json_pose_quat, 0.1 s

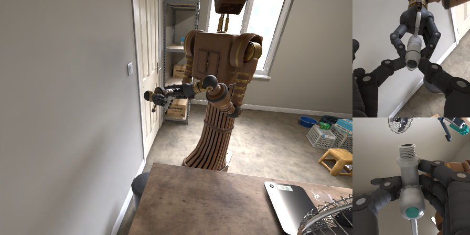R 498 21 1079, -1 99 13, -85 6 -52, 18, tips 0 -19 145, 23 16 147, 0 16 147, -23 16 147. L 472 65 1134, 32 -79 -52, -84 0 -54, 15, tips 0 18 144, 23 -77 145, 0 -14 146, -23 -78 145. Camera 1022 770 1491, -55 -68 -49, -79 61 4
{"right": {"position": [0.498, 0.021, 1.079], "rotation": [0.654, -0.579, 0.317, 0.370], "gripper": 0.018, "thumb": [0.000, -0.019, 0.145], "index": [0.023, 0.016, 0.147], "middle": [0.000, 0.016, 0.147], "ring": [-0.023, 0.016, 0.147]}, "left": {"position": [0.472, 0.065, 1.134], "rotation": [0.124, 0.521, -0.698, 0.476], "gripper": 0.015, "thumb": [0.000, 0.018, 0.144], "index": [0.023, -0.077, 0.145], "middle": [0.000, -0.014, 0.146], "ring": [-0.023, -0.078, 0.145]}}

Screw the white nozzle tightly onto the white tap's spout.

{"right": {"position": [0.498, 0.022, 1.079], "gripper": 0.003, "thumb": [0.000, 0.003, 0.135], "index": [0.023, 0.003, 0.142], "middle": [0.000, 0.002, 0.142], "ring": [-0.023, 0.003, 0.142]}, "left": {"position": [0.472, 0.064, 1.133], "rotation": [0.118, 0.514, -0.702, 0.478], "gripper": 0.000, "thumb": [0.000, 0.006, 0.139], "index": [0.023, -0.078, 0.145], "middle": [0.000, 0.004, 0.138]}}
